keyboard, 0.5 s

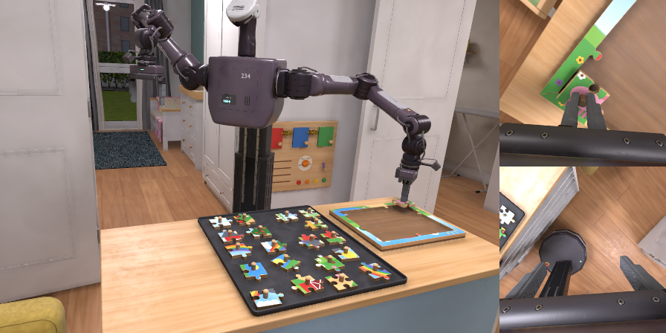R -358 162 1336, 0 100 0, -93 0 36, 110. L 618 487 1329, 0 100 0, -56 0 -83, 11. Base. Camera 547, 1 28 96, 100 -5 0

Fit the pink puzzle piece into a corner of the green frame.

L> a1 f12 x11
